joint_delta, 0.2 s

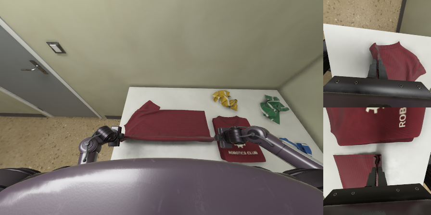R joints -27 67 -10 113 -44 -34 2, 331 -358 931, 23 0 -97, -97 1 -23, 5. L joints -28 7 13 116 -44 -70 -53, 339 265 930, 24 -1 -97, 97 -1 24, 4. Torso joints 938. Base. Head 0 57. Camera 122 -1 1635, 54 0 -84, 0 -100 0

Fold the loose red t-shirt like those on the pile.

R489492482486514499483502 L475524480487527518502496 B500500500
